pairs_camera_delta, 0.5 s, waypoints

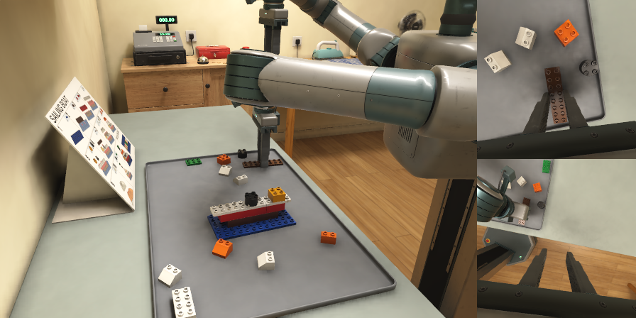R 110 -324 1173, 0 91 42, -32 -40 86, 43. L 78 6 1114, 0 91 42, -17 -42 89, 31. Camera 1295, 0 -91 -42

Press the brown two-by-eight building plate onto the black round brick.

R: position x=+0 y=+0 z=+0 rotation rx=+0.1 ry=+0.0 rz=+0.0 | L: position x=-14 y=-6 z=-101 rotation rx=+0.3 ry=-2.8 rz=-1.1 grip=-31
